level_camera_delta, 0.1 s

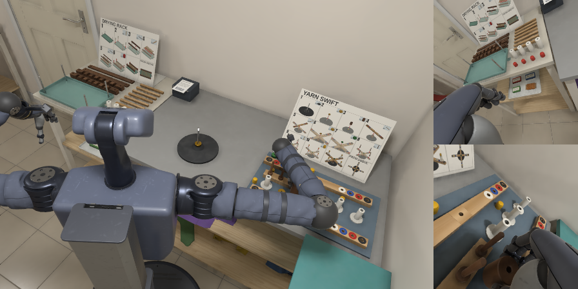R 392 937 747, 0 100 0, 93 0 -36, 34, tips 15 21 124, 21 70 125, 4 70 125, -13 64 122, -28 67 109. L -580 766 831, 0 100 0, -1 0 -100, 96, tips 15 12 123, 21 -106 124, 4 -106 125, -13 -107 122, -28 -104 102. Base. Camera 1009, 5 69 72, 100 -7 0

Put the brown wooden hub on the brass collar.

R492455505499500500485t501513498i500490498m500496499r500500500l500500500 L500500500 B500500500
